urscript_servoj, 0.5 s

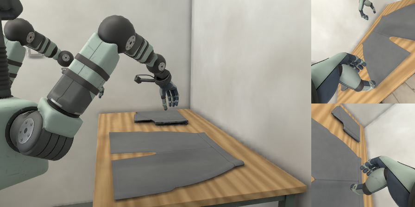R joints 151 19 29 92 30 -20 -32, 596 -180 207, 7 -7 -99, 97 25 5, 44, tips 13 11 104, 18 67 106, 3 68 105, -10 68 102. L joints 162 -19 -35 109 -66 -17 -15, 484 162 225, 7 -3 -100, -78 62 -7, 44, tips 12 -11 104, 18 -67 106, 4 -68 105, -10 -68 102. Torso joints 595. Base. Camera -196 -780 419, 75 63 -20, 64 -77 -1
servoj([2.6344, 0.3313, 0.5037, 1.5996, 0.5294, -0.3500, -0.5543]) # right
rq_move(116) # right
set_thumb([0.013, 0.011, 0.104]) # right
set_index([0.018, 0.067, 0.106]) # right
set_middle([0.003, 0.068, 0.105]) # right
set_ring([-0.010, 0.068, 0.102]) # right
servoj([2.8276, -0.3269, -0.6196, 1.8989, -1.1493, -0.2928, -0.2686]) # left
rq_move(116) # left
set_thumb([0.012, -0.011, 0.104]) # left
set_index([0.018, -0.067, 0.106]) # left
set_middle([0.004, -0.068, 0.105]) # left
set_ring([-0.010, -0.068, 0.102]) # left
set_torso([0.595])
set_base([0.000, 0.000, 0.0000])

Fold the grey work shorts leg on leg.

servoj([2.5973, 0.4815, 0.3748, 1.5458, 0.3787, -0.3683, -0.8641]) # right
rq_move(115) # right
set_thumb([0.012, 0.011, 0.104]) # right
set_middle([0.003, 0.067, 0.105]) # right
set_ring([-0.010, 0.069, 0.102]) # right
servoj([2.7954, -0.2321, -0.2198, 1.8295, -0.9557, -0.2881, -0.4513]) # left
rq_move(115) # left
set_middle([0.003, -0.067, 0.105]) # left
